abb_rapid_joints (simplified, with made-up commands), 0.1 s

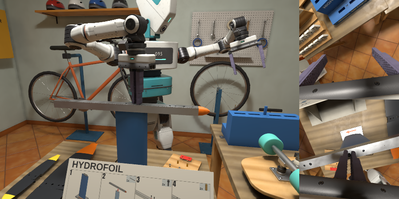R joints 115 47 -105 85 -74 95 96, 507 -293 402, 0 1 -100, -86 -51 0, 9. L joints 126 72 -97 108 -87 99 -25, 458 393 480, 34 8 -94, -80 -50 -33, 128. Torso joints 376. Base. Camera 1102 -547 588, -86 44 -27, 46 89 1
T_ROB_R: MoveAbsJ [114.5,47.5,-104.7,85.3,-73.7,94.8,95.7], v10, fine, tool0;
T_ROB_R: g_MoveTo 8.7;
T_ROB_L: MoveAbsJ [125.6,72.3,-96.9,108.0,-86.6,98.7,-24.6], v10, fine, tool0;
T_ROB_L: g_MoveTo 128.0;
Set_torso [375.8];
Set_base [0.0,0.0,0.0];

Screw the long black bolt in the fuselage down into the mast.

T_ROB_R: MoveAbsJ [115.4,47.5,-106.0,85.3,-72.9,94.4,125.4], v60, fine, tool0;
T_ROB_R: g_MoveTo 0.4;
Set_base [0.1,0.0,0.0];
